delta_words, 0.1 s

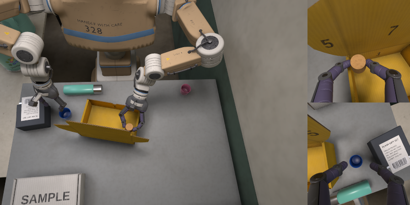R -347 808 270, -8 97 -25, -95 0 31, 49, tips 0 -33 146, 0 33 147. L -23 826 194, -26 67 -70, -94 0 34, 28, tips 0 22 146, 0 -23 146. Base. Camera 960, 9 93 35, 99 -10 0

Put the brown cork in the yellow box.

R right 0 tipaway 0 open 1t500500500i500500500 L left 55 near 2 tipaway 0 close 15t500489496i500516495 B500500500
